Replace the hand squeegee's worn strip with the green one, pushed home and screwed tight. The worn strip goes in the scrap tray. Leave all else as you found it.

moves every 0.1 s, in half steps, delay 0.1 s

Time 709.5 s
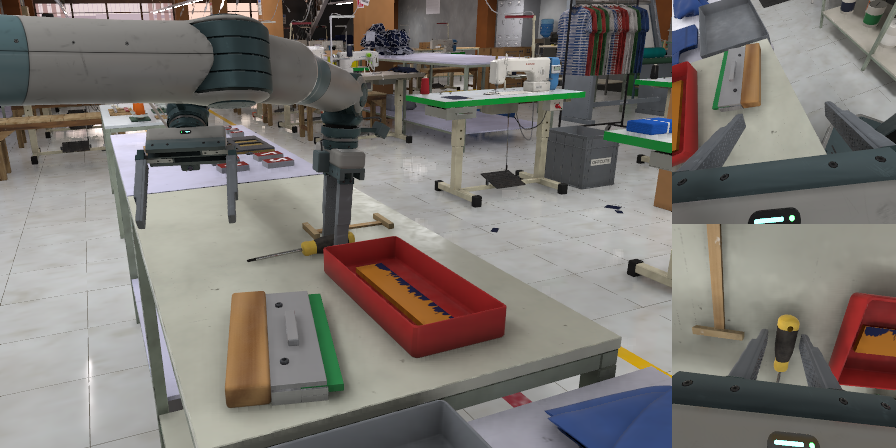C518 R499590509492600497535500406050e468506435 L443568470510564424401500486127e394516594

R502390498
R502374498
R502362500
R500366500
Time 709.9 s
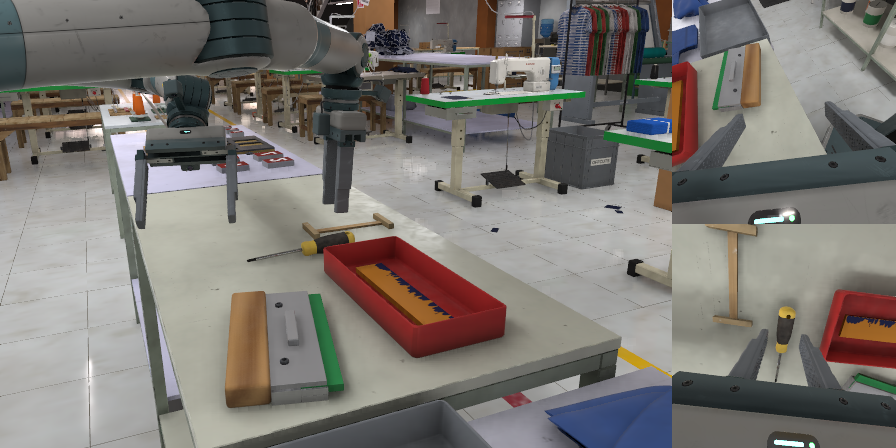C518 R500575509492600497535500406050e468496434 L443568470510564424401500486127e394516594

R498400500
hold
hold
R500494496
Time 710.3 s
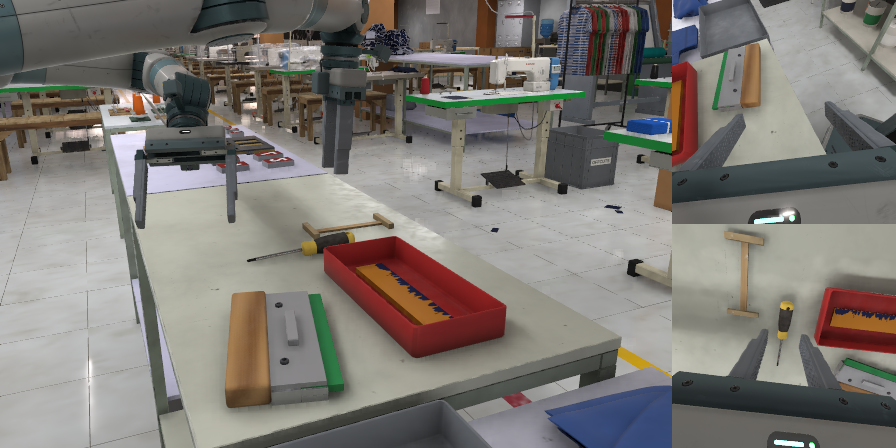C518 R500557509492600497535500406050e467487435 L442568470510564424401500486127e394516594

hold
hold
hold
hold
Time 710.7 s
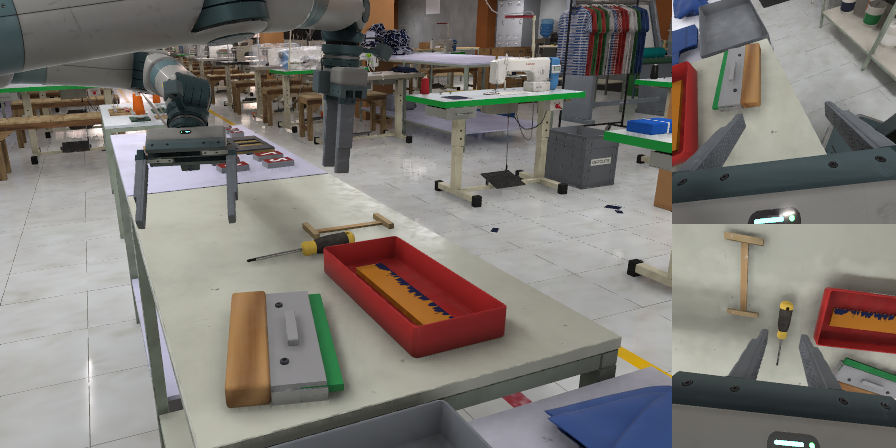C518 R501557509492600497535500406050e467487435 L443568470510564424401500486127e394516594

R498498498
hold
hold
hold
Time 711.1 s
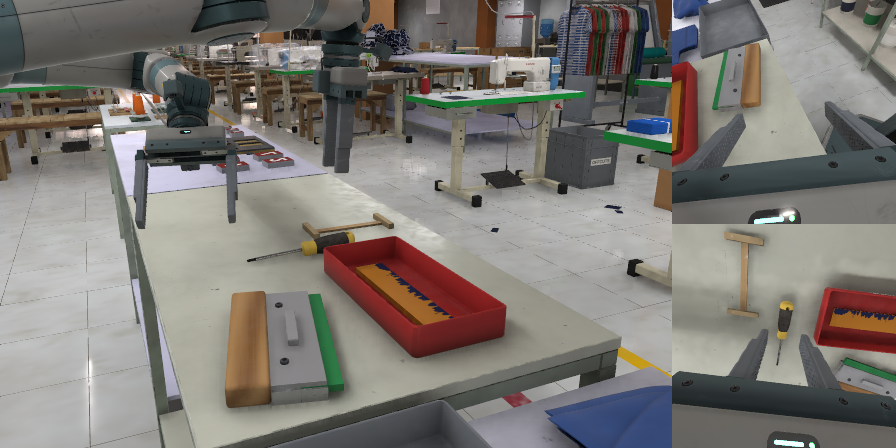C518 R501557509492600497535500406050e467487435 L443568470510564424401500486127e394516594

hold
hold
hold
hold
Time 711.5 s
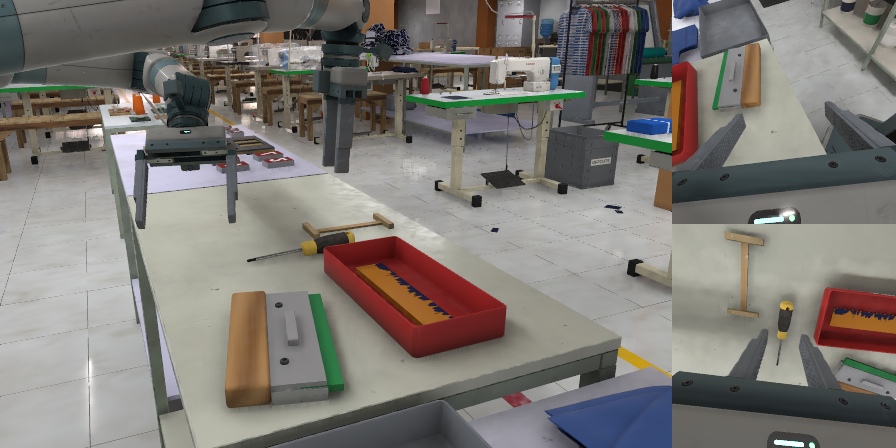C518 R501557509492600497535500406050e467487435 L443568470510564424401500486127e394516594

done
